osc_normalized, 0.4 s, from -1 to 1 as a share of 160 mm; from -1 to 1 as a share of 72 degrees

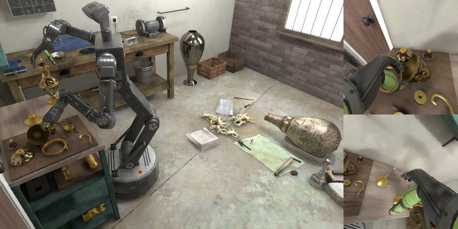R 427 11 1190, 0 0 -100, 100 0 0, 96, tips 15 -12 123, 21 106 124, 4 106 125, -13 107 122, -28 104 102. L 437 294 919, 40 -16 -90, -47 -88 -6, 26, tips 15 -26 124, 23 -67 126, 6 -68 125, -10 -40 66, -21 -39 60. Base. Camera -20 1547 1785, -19 -79 -58, -97 24 0

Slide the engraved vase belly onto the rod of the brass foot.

[0.002, -0.001, -0.001, 0.000, 0.000, 0.000, -1.00, 0.000, 0.000, 0.000, 0.000, 0.000, 0.000, 0.000, 0.000, 0.000, 0.000, 0.000, 0.000, 0.000, 0.000, 0.000, 0.071, -0.101, -0.080, 0.015, 0.010, -0.006, 0.47, 0.000, 0.000, 0.000, 0.000, 0.000, 0.000, 0.000, 0.000, 0.000, 0.000, 0.000, 0.000, 0.000, 0.000, 0.000, 0.000, 0.000, 0.000]
